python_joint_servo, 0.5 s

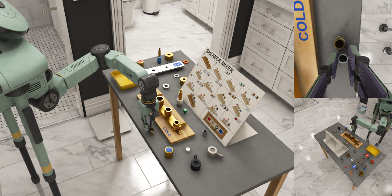R joints -11 94 82 111 83 95 9, 552 -326 41, 0 0 -100, -94 34 0, 18. Torso joints 618. Base. Camera -147 -1011 1022, 54 54 -64, 70 -71 0
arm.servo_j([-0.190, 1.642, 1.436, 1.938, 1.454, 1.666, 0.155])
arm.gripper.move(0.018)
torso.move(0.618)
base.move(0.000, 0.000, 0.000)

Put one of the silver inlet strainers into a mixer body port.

arm.servo_j([-0.198, 1.665, 1.405, 1.931, 1.421, 1.687, 0.155])
arm.gripper.move(0.013)
